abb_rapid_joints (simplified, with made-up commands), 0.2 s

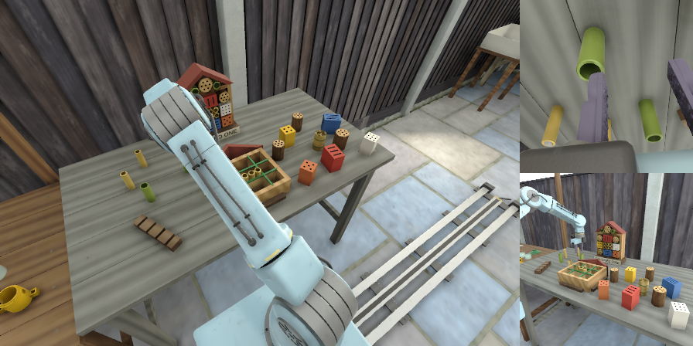R joints -15 55 -26 69 3 72 57, 700 17 124, -1 -1 -100, -100 -1 1, 45. Torso joints 530. Base. Camera 7 143 716, 57 -35 -74, -53 -85 0
MoveAbsJ [-14.6,55.3,-25.8,69.0,3.3,71.9,56.8], v10, fine, tool0;
g_MoveTo 45.1;
Set_torso [529.6];
Set_base [0.0,0.0,0.0];

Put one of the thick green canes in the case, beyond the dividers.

MoveAbsJ [-14.6,59.7,-25.7,60.2,2.1,76.6,58.2], v200, fine, tool0;
